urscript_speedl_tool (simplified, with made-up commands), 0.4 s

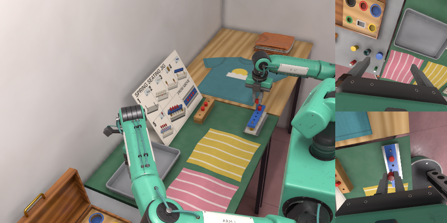R 347 1061 1394, 0 100 -1, 88 0 -47, 17. L -157 940 907, 0 100 0, 33 0 94, 110. Base. Camera 1200, -4 62 78, 100 6 0

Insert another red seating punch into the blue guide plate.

right: speedl(in_tool([0.005, 0.012, 0.000, 0.00, 0.00, 0.00]), a=5)
right: rq_move(224)
left: speedl(in_tool([0.001, -0.001, 0.001, 0.00, 0.00, 0.00]), a=5)
left: rq_move(0)
set_base([0.000, 0.000, 0.000])
